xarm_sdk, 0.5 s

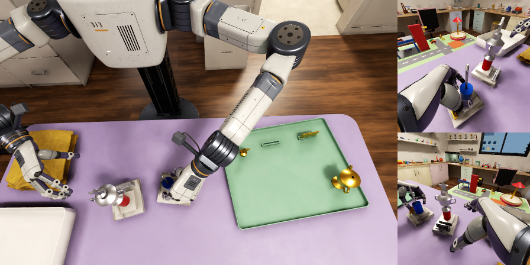R 553 -111 161, 5 61 -79, 96 19 21, 96, tips 15 -12 123, 21 106 124, 4 106 125, -13 107 122, -28 104 102. L 576 162 93, -21 -54 -81, -94 34 2, 31, tips 15 -15 124, 15 -78 125, 6 -43 74, -9 -40 66, -22 -39 59. Base. Camera 702 288 700, -44 -5 -89, 0 100 -6
right.set_servo_cartesian([553.2, -110.9, 161.0, 165.3, -34.9, 109.8])
right.set_gripper_position(850)
right.move_thumb(15.0, -12.0, 123.1)
right.move_index(21.1, 105.6, 124.2)
right.move_middle(4.0, 106.3, 125.3)
right.move_ring(-12.5, 106.7, 121.6)
right.move_little(-28.1, 104.4, 102.2)
left.set_servo_cartesian([575.6, 162.4, 92.6, 178.7, -35.4, -109.2])
left.set_gripper_position(273)
left.move_thumb(15.0, -14.9, 124.2)
left.move_index(15.4, -78.0, 125.2)
left.move_middle(6.4, -43.4, 74.2)
left.move_ring(-9.5, -40.3, 65.6)
left.move_little(-21.5, -39.0, 58.9)
base.move(0.0, 0.0, 0.0)

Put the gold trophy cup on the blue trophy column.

right.move_index(21.1, 105.6, 124.3)
left.set_servo_cartesian([585.3, 212.3, 107.5, 178.3, -34.3, -107.1])
left.set_gripper_position(272)
left.move_thumb(15.1, -14.5, 124.2)
left.move_index(15.4, -78.8, 125.2)
left.move_middle(6.4, -43.3, 73.7)
left.move_little(-20.7, -39.1, 59.2)
